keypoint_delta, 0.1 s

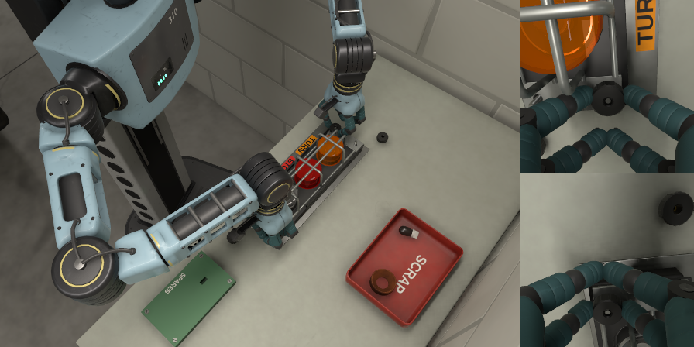R -24 880 367, 0 100 0, -68 0 73, 0, tips 19 -9 128, 19 4 126, -19 18 130, -19 -18 131. L 141 879 634, 0 100 0, -68 -1 74, 20, tips 19 18 130, 19 -18 131, -19 -7 128, -19 6 128. Base. Camera 927, -5 87 50, 100 5 0

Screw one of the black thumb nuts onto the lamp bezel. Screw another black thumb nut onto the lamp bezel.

R500500500518499480482499519t500486503i500518505m500504500r500496500 L502500502497499505503499497t501503500i500497500m500495500r500505500 B500500500
